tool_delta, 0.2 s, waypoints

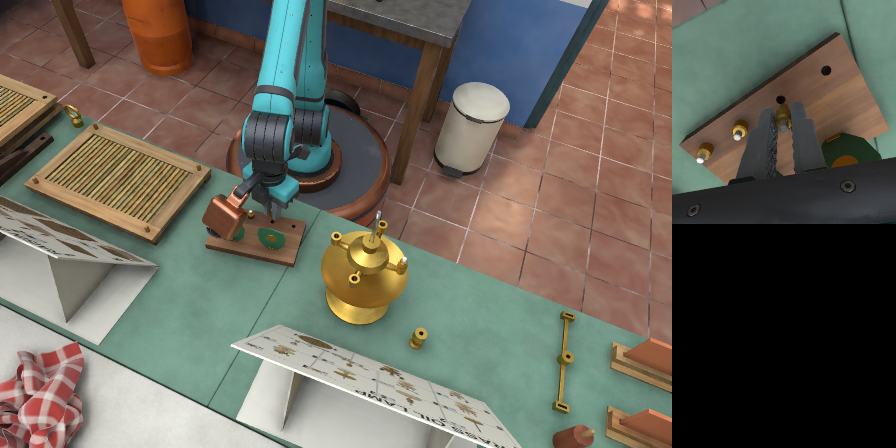R -76 829 615, 0 100 0, 83 0 -55, 13. Camera 890, 6 81 58, 100 -8 0

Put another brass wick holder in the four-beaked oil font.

R491525448500500503487
